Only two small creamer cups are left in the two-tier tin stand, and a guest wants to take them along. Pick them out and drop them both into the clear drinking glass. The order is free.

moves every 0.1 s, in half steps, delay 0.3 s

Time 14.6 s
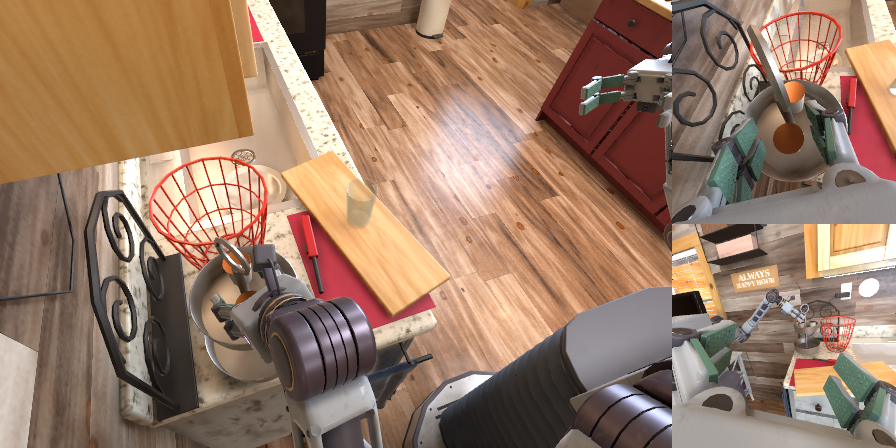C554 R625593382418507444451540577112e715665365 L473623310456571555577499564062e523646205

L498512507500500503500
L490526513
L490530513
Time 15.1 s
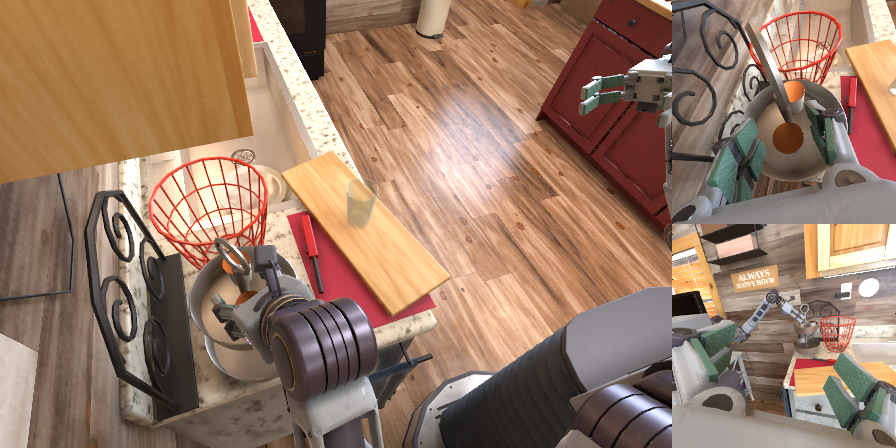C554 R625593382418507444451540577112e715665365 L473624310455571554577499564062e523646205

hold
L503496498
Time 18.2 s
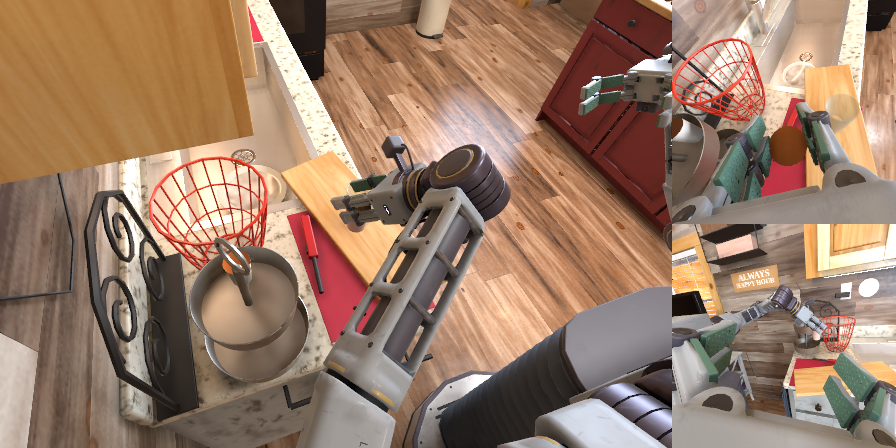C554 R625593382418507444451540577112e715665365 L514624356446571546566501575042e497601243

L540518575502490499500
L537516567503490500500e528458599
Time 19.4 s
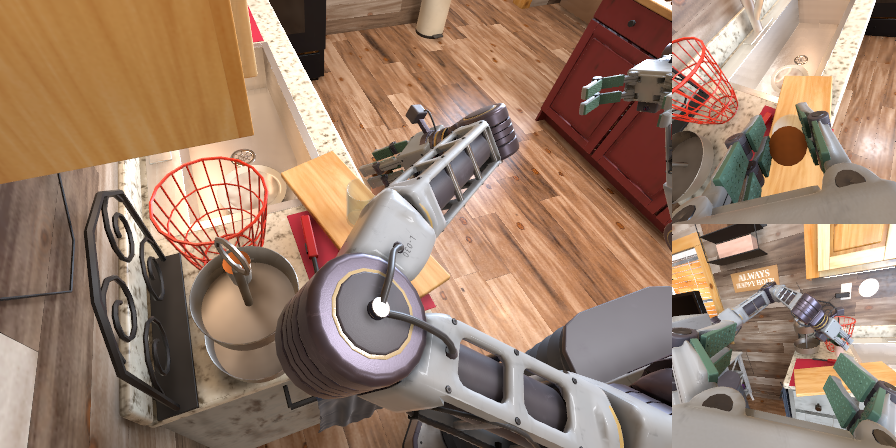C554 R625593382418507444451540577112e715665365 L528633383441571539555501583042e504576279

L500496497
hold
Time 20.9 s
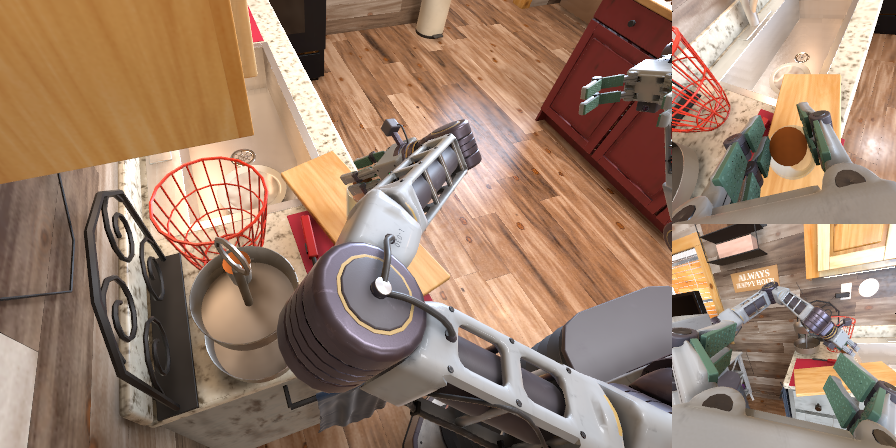C554 R625593382418507444451540577112e715666365 L519645389441571539556501583050e505577282

hold
hold
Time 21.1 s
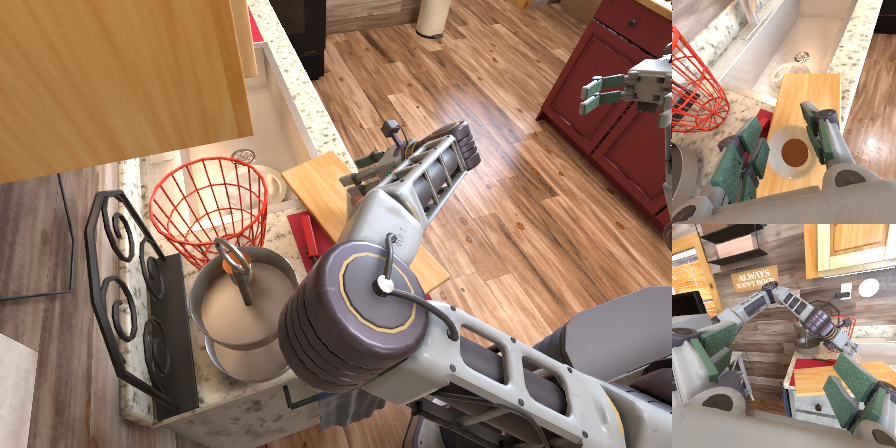C554 R625593382418507444451540577112e715666365 L519645389441571539556501583053e505576282

hold
L496484491501492502500
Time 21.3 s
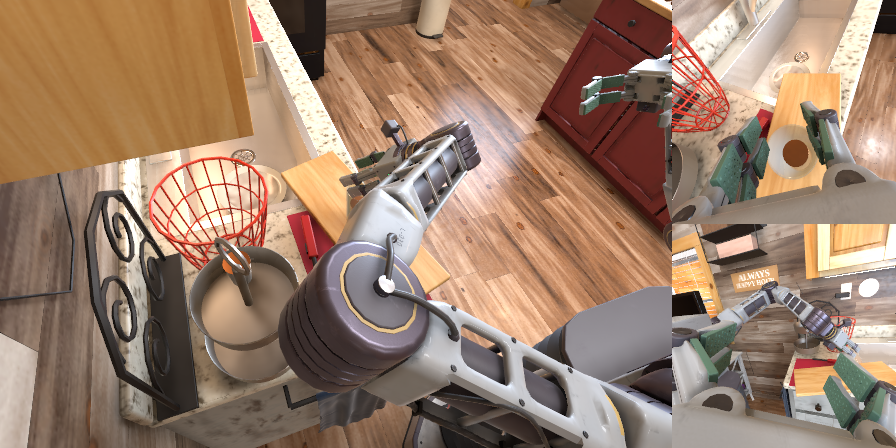C554 R625593382418507444451540577112e715666365 L519645389441571539556501583053e505576282

L490468483502484503500
L480456470504476505500
L472454459504470505500
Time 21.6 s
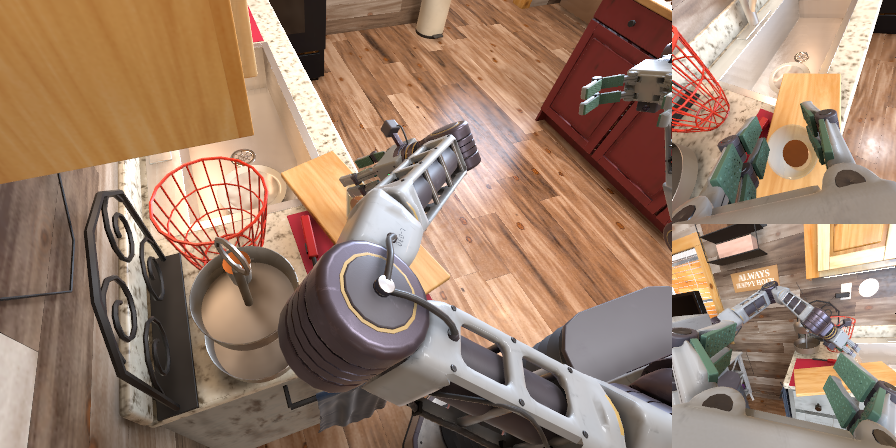C554 R625593382418507444451540577112e715666365 L519645389441571539556501583053e505576282

L462458449504466505500
L456466440502466506500e495500484
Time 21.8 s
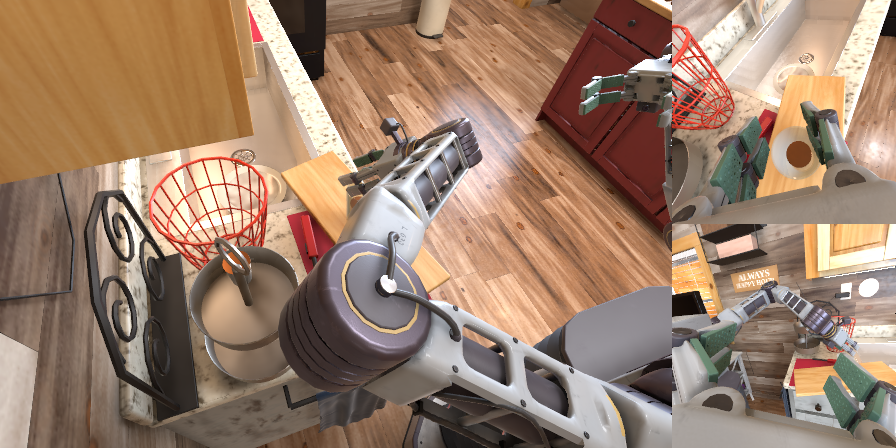C554 R625593382418507444451540577112e715666365 L518642387438570537551500586053e506575281

L455470436500464507500e493506483
L455470436500464507500
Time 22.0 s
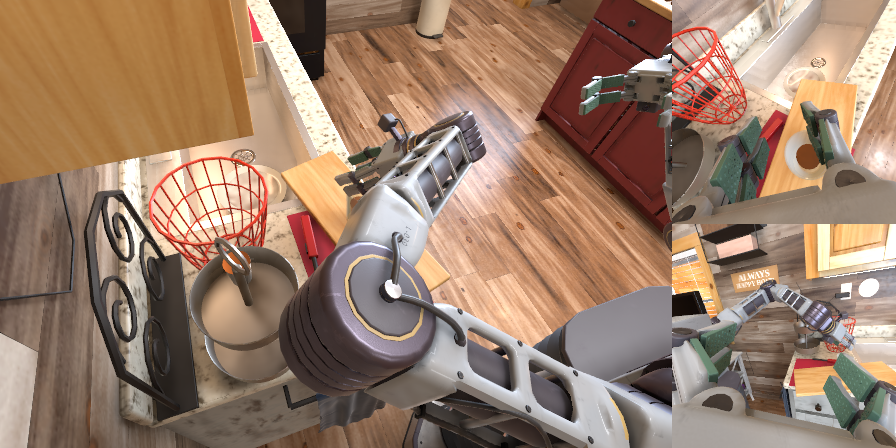C554 R625593382418507444451540577112e715666365 L515638383434568531542500591053e506574279

L454470437500462507500
L454470437500462507500e503488488
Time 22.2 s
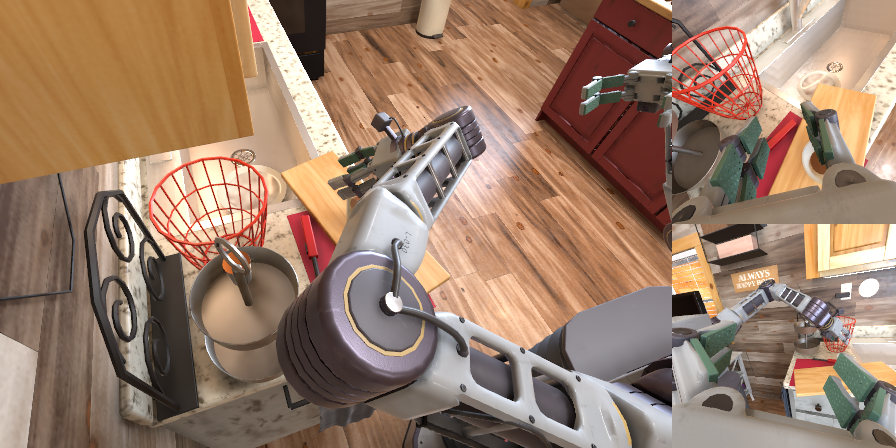C554 R625593382418507444451540577112e715666365 L512635379430567525534499594053e505574277

L454472437500464507500e512470486
L454472437499464508500e518460487
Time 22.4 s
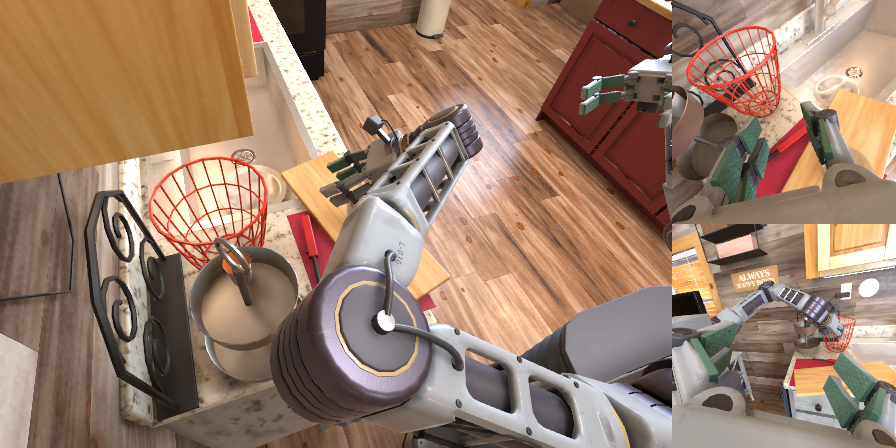C554 R625593382418507444451540577112e715666365 L506631371425565514519500598053e504575274

L454472437499464508500e522456489
L451472437499462508500e524454492
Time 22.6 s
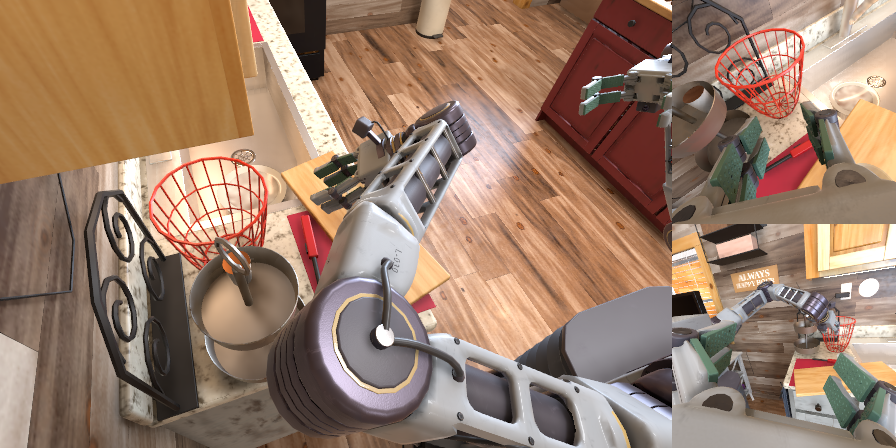C554 R625593382418507444451540577112e715666365 L501629365423563504505500600053e504574272

L450472440499462508500e526452495
L450474440498464507500e532450499
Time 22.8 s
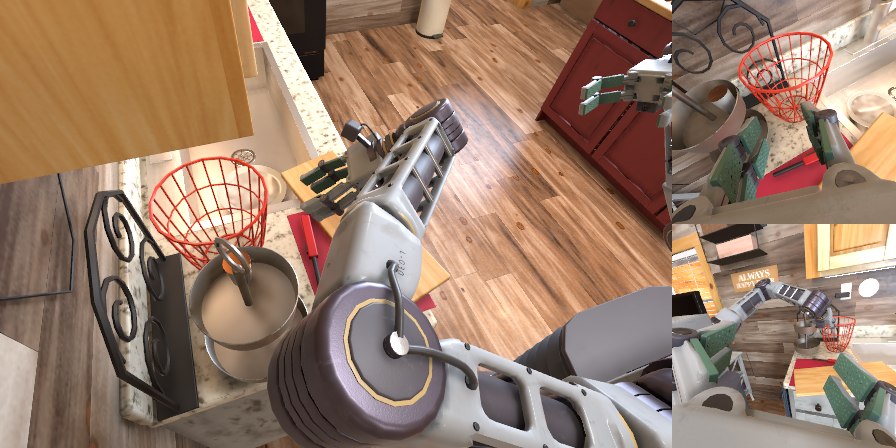C554 R625593382418507444451540577112e715666365 L495626358421561495493500600053e505570269

L452476441498466507500e534450502
L455476446498468507500e526464505
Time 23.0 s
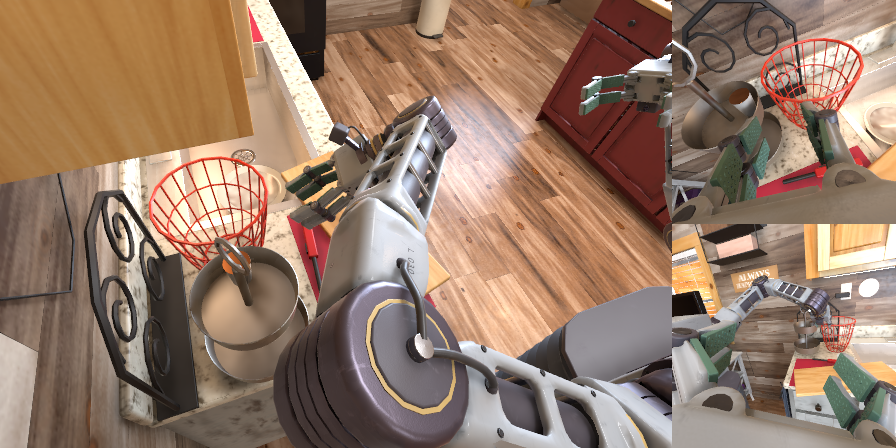C554 R625593382418507444451540577112e715666365 L490624352421559484480500598053e507566267

L465480456496472505500
L473486467498480504500
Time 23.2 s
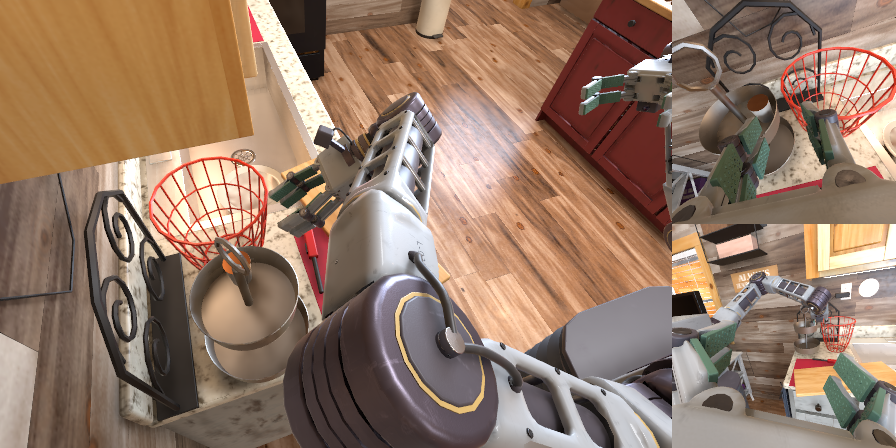C554 R625593382418507444451540577112e715666365 L485621346422557473467500595053e510561266

L487492482500490503500
L497494492
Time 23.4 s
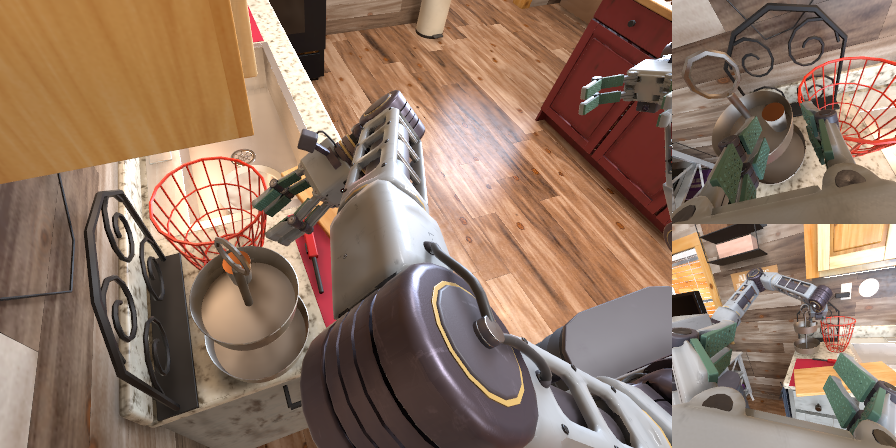C554 R625593382418507444451540577112e715665365 L480619340425555464457499590053e513557265

hold
hold
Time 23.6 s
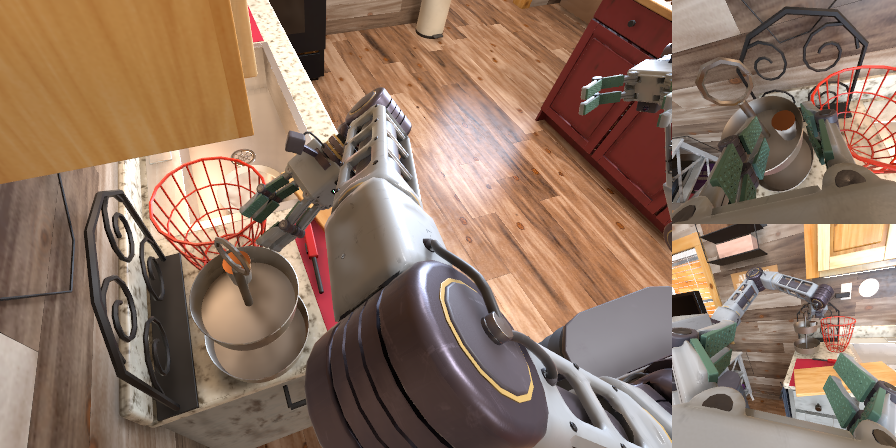C554 R625593382418507444451540577112e715666365 L477618337427554458450500586053e513556264

hold
hold
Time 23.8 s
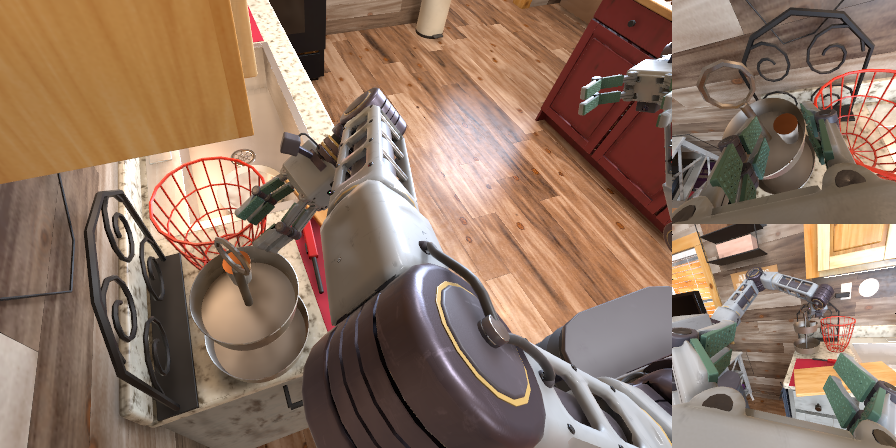C554 R625593382418507444451540577112e715666365 L476618336427554457448499586053e513557264

L503496498
L506496498
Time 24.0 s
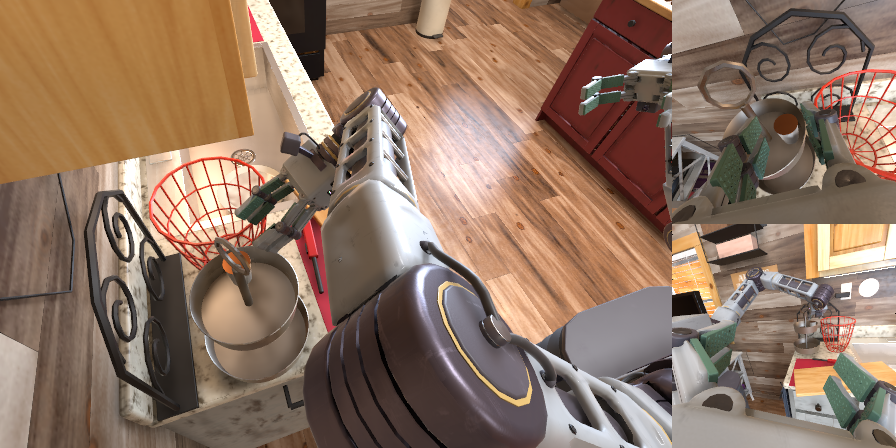C554 R625593382418507444451540577112e715665365 L476618336427553457449499586053e513556264

hold
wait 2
L490504490497500502500
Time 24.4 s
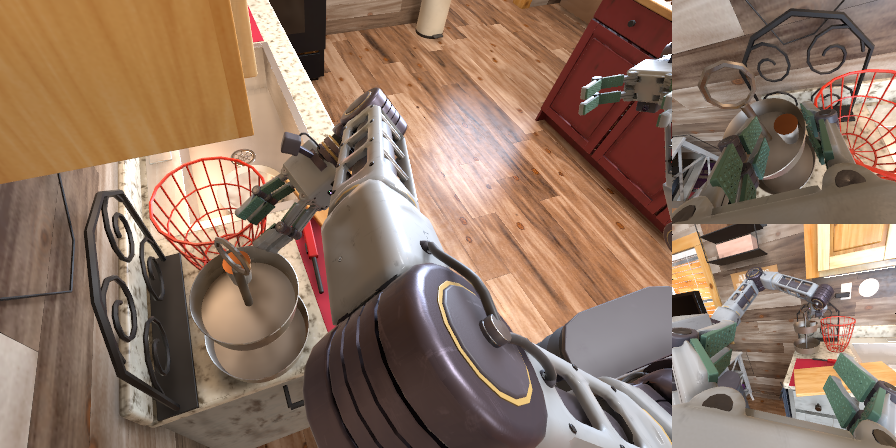C554 R625593382418507444451540577112e715665365 L476618336427553457449499586053e513556264

L478514484495500506500
L472522479494500509500
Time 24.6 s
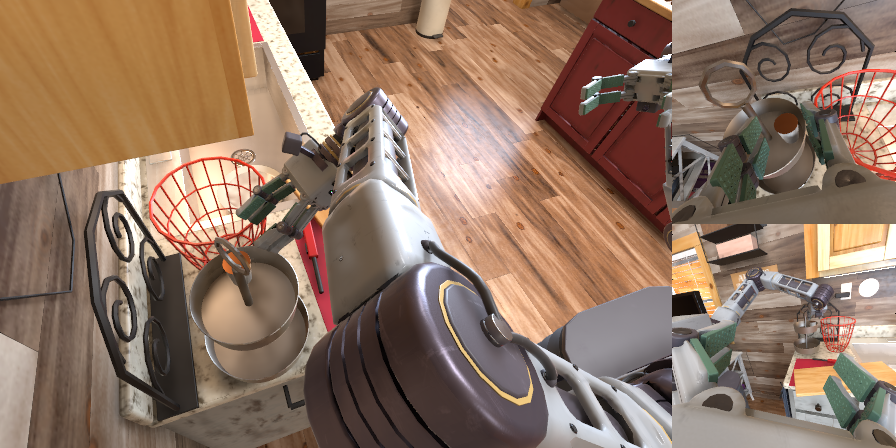C554 R625593382418507444451540577112e715665365 L476618336427553457449499586053e513556264

L469522478496500508500
L469522478
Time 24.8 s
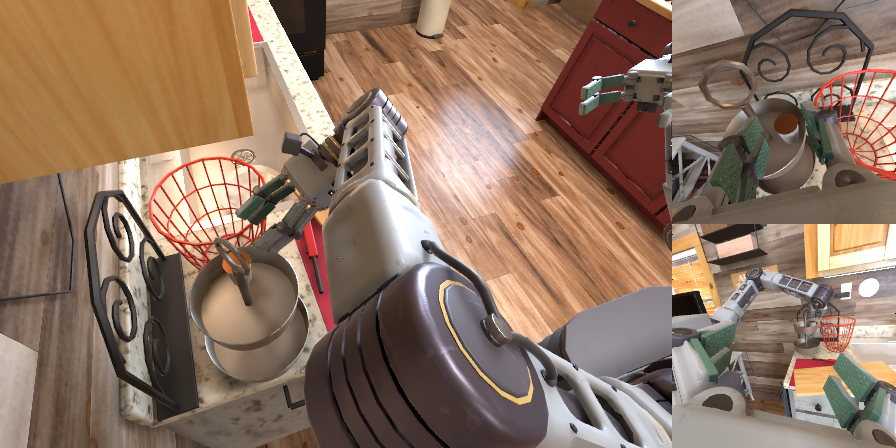C554 R625593382418507444451540577112e715665365 L475618336427552456449500586053e513557264

L472520479498500501500
L480516483
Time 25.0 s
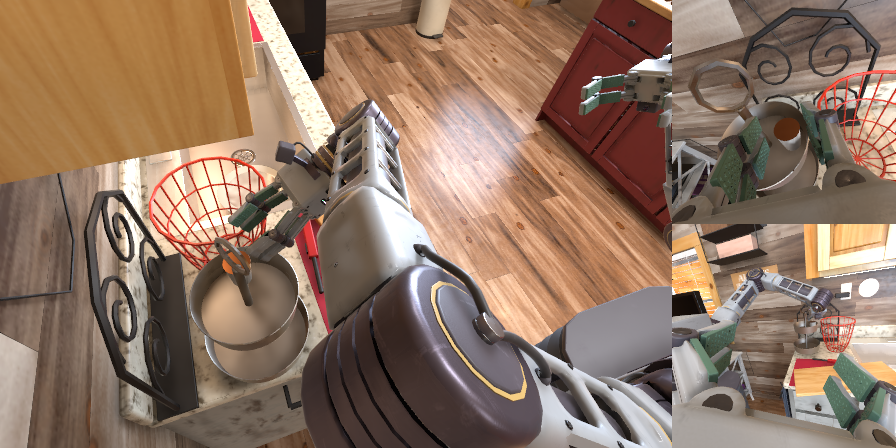C554 R625593382418507444451540577112e715665365 L472621334425549455449500586053e513557264

L486510488e505496506
L495500494e508490511
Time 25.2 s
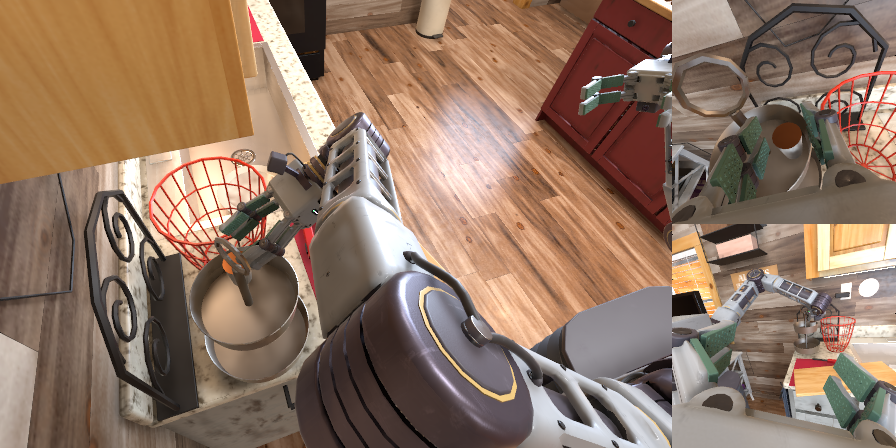C554 R625593382418507444451540577112e715665365 L468624332425548455448500586053e512558263

hold
hold
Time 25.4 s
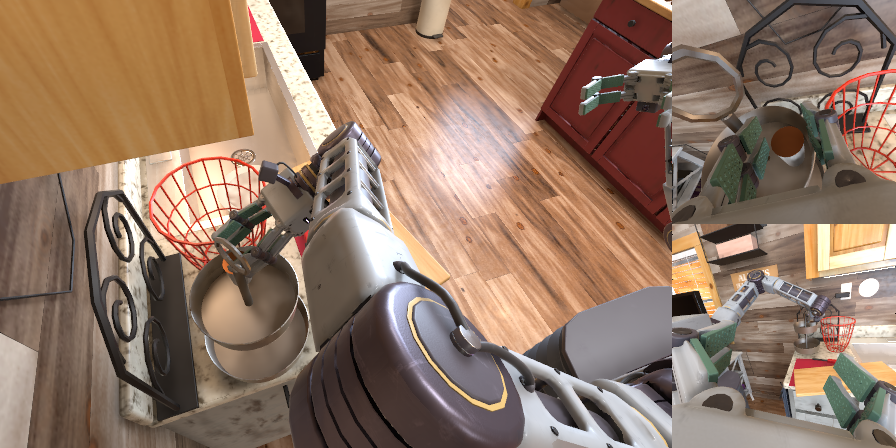C554 R625593382418507444451540577112e715665365 L466626330425547454448501586053e511560262

L503498498500500500486
hold
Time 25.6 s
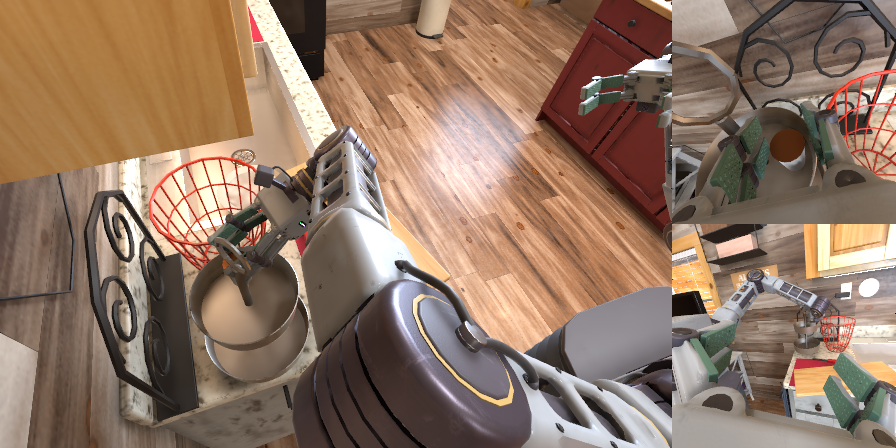C554 R625593382418507444451540577112e715666365 L464627329425547454448500586053e512558263

hold
hold
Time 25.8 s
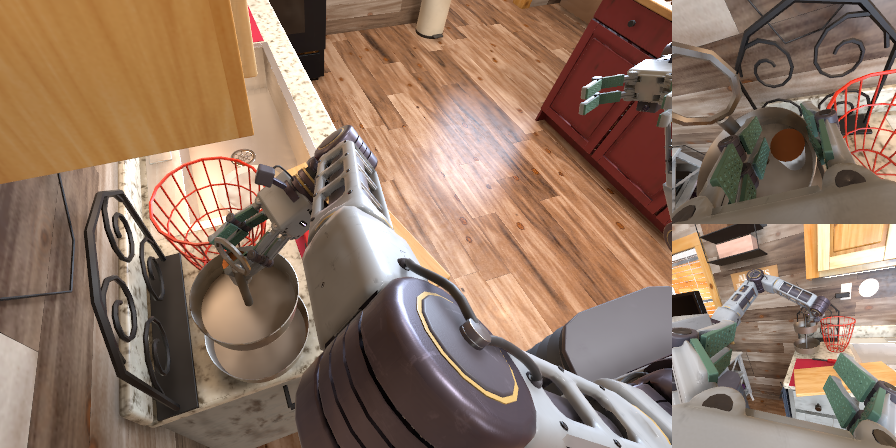C554 R625593382418507444451540577112e715666365 L465627329425547454448500586053e512558263

hold
L503496498501500502495
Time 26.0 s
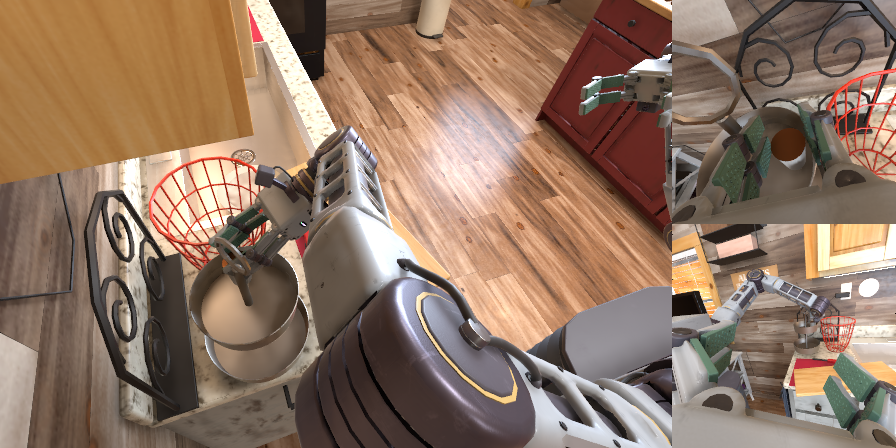C554 R625593382418507444451540577112e715666365 L465627329425547454448500586042e512558263

hold
L503496498500500500500
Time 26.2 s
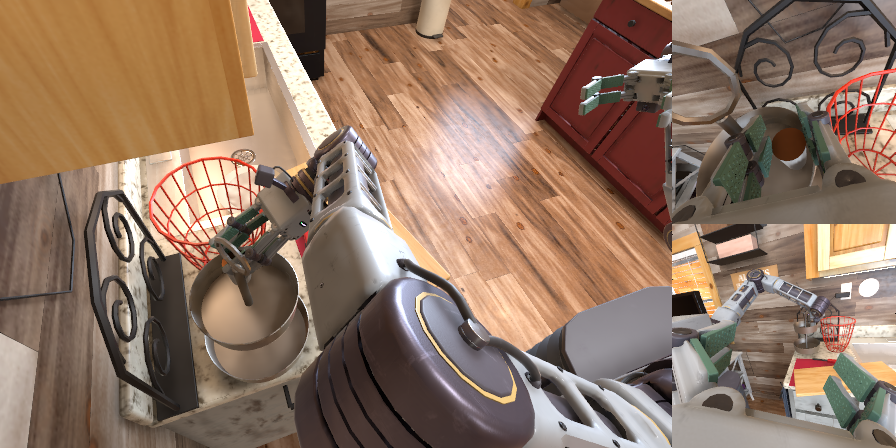C554 R625593382418507444451540577112e715666365 L465627329425547454448501586042e512558263

hold
L504494499
